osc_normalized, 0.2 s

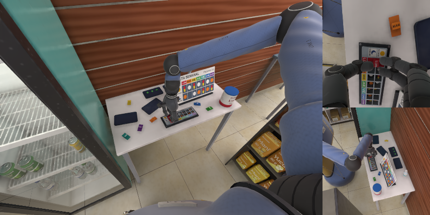R 627 -184 31, 0 0 -100, 98 22 0, 13, tips 0 -18 157, 15 17 159, -15 17 159. Base. Camera 135 -23 684, 66 -14 -74, -21 -98 0

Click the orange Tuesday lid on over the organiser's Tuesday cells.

[0.008, 0.050, 0.044, 0.006, -0.001, 0.230, 0.75, 0.000, -0.026, 0.006, 0.000, 0.028, 0.005, 0.000, 0.024, 0.005, 0.000, 0.000, 0.000]
